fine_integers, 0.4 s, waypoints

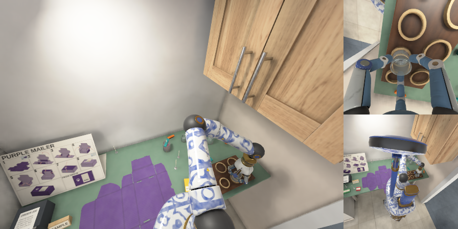R 270 -335 839, 0 1 -100, 99 -11 0, 44, tips 0 -29 146, 26 15 146, -27 15 146. Base. Head -14 40. Camera 23 131 1607, 75 -18 -64, -24 -97 0
27016,-33492,83875,-23332,-20914,-50,4399,0,-2916,14640,2565,1543,14648,-2688,1524,14633,0,0,0,-2406,6953

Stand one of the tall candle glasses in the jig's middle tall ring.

27245,-33453,85635,-23275,-20882,-39,6822,0,-4362,14645,3742,2189,14649,-3892,2178,14636,-38,39,0,-2406,6953
